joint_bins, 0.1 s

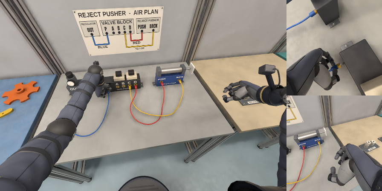R joints -3 39 34 131 54 -92 55, 438 -382 237, 28 52 -81, 82 -57 -9, 14, tips 17 27 106, 17 68 108, 6 43 74, -10 40 66, -21 39 60. L joints 49 10 -27 57 22 -93 117, 677 181 38, 23 -54 -81, 8 -82 57, 2, tips 18 -34 106, 19 -58 108, 7 -45 62, -10 -43 55, -22 -42 51. Torso joints 782. Base. Head -5 49. Camera 128 -6 630, 65 -5 -76, -8 -100 0

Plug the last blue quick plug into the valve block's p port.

128 128 128 128 128 128 128 38 128 128 128 128 128 128 128 128 128 128 128 128 128 128 128 129 128 128 126 128 129 127 0 128 128 128 128 128 128 128 128 128 128 128 128 128 128 128 128 128 128 128 128 128
